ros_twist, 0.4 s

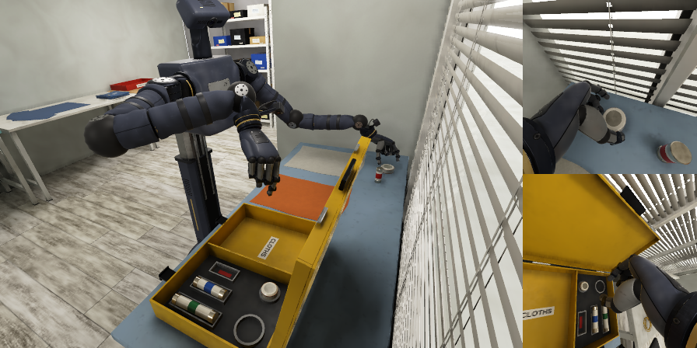R 524 -349 295, -4 -16 -99, 90 -44 4, 18, tips 15 24 124, 15 70 125, 7 44 74, -10 40 66, -22 39 59. L 705 425 57, 35 -36 -87, -72 -70 0, 53, tips 15 -1 124, 15 -93 125, 6 -44 75, -10 -40 66, -22 -39 59. Base. Camera 822 -791 622, -50 72 -48, 84 54 -7

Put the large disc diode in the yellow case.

right_twist: {linear: {x: 0.000, y: 0.000, z: 0.000}, angular: {x: 0.00, y: 0.00, z: 0.00}}
right_gripper: {position: 0.018}
right_thumb: {thumb_x: 0.000, thumb_y: 0.000, thumb_z: 0.000}
right_index: {index_x: 0.000, index_y: 0.000, index_z: 0.000}
right_middle: {middle_x: 0.000, middle_y: 0.000, middle_z: 0.000}
right_ring: {ring_x: 0.000, ring_y: 0.000, ring_z: 0.000}
right_little: {little_x: 0.000, little_y: 0.000, little_z: 0.000}
left_twist: {linear: {x: -0.001, y: -0.002, z: -0.061}, angular: {x: 0.00, y: 0.00, z: 0.00}}
left_gripper: {position: 0.044}
left_thumb: {thumb_x: 0.000, thumb_y: -0.015, thumb_z: 0.000}
left_index: {index_x: 0.000, index_y: 0.017, index_z: 0.000}
left_middle: {middle_x: 0.000, middle_y: 0.000, middle_z: 0.000}
left_ring: {ring_x: 0.000, ring_y: 0.000, ring_z: 0.000}
left_little: {little_x: 0.000, little_y: 0.000, little_z: 0.000}
cmd_vel: {linear: {x: 0.000, y: 0.000}, angular: {z: 0.000}}
